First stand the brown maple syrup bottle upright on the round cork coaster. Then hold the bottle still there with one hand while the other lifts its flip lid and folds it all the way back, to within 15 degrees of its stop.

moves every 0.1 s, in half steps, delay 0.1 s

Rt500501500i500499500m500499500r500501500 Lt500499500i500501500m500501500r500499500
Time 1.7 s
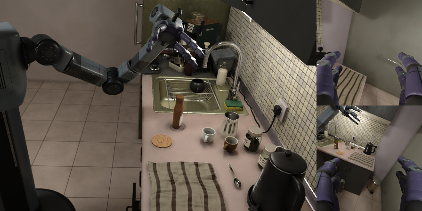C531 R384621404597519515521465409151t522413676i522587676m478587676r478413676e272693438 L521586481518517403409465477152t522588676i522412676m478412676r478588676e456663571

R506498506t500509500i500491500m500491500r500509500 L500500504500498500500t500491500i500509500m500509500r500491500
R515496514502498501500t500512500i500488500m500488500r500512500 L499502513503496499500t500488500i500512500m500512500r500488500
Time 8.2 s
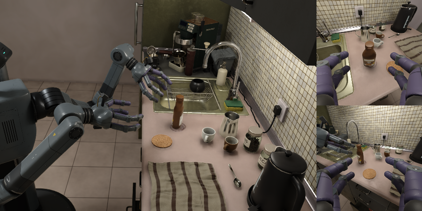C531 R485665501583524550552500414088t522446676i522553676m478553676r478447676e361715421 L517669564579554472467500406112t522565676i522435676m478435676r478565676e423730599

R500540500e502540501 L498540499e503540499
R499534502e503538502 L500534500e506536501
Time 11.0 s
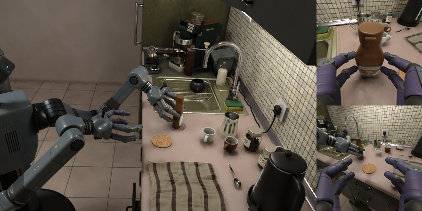C531 R485676501583524550552500414088t522446676i522553676m478553676r478447676e362727421 L537694557579554473468500405068t522545676i522458676m478458676r478542676e425743599

Lt500495500i500501500m500505500r500495500
Lt500495500m500499500r500501500
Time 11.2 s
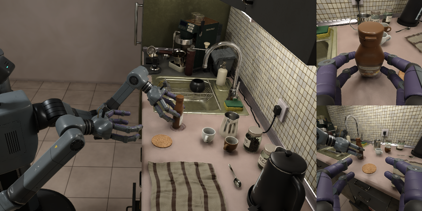C531 R485676501583524550552500414088t522446676i522553676m478553676r478447676e362727421 L537694557579554473468500405064t522542676i522459676m478460676r478541676e425743599

Li500507499m500506499r500494499
Lt500488498i500521496m500520496r500481496
Lt500479495i500533491m500533491r500468491
Lt500476493i500535489m500535489r500466489
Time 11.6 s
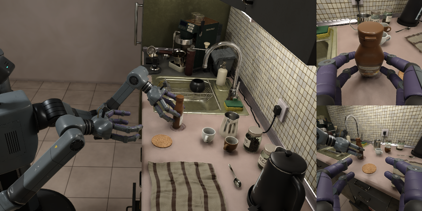C531 R485676501583524550552500414088t522446676i522553676m478553676r478447676e362727421 L537694557579554473468500405061t522540676i522460676m478461676r478539676e425743599

Lm500533489
L501498498m500531490r500468490
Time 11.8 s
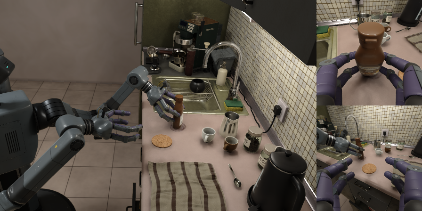C531 R485676501583524550552500414088t522446676i522553676m478553676r478447676e362727421 L537694557579555473468500405059t522539676i522462676m478464675r478537675e425743599

L499488495500502500500m500523492
L491474488500508500500t499487496i500524492m500518494r500476492
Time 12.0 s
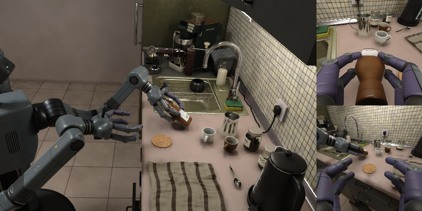C531 R485676501583524550552500414088t522446676i522553676m478553676r478447676e362727421 L537695557579555473468500405041t523531674i522471673m478474673r478530674e425743599

L482462475500514500500
L475460464498520499500
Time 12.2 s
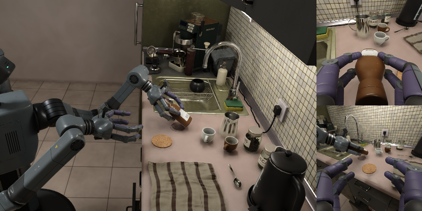C531 R485676501583524550552500414088t522446676i522553676m478553676r478447676e362727421 L536692556578555471465500406041t523531674i522471674m478474673r478530674e426741599

L472470454500528500500
L470482449500532500500
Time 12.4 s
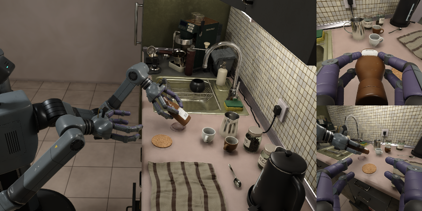C531 R485676501583524550552500414088t522446676i522553676m478553676r478447676e362727421 L534688552576555465459500409041t523531674i522471674m478474673r478530674e429740599

L468490445500532500500
L468494445498532499500
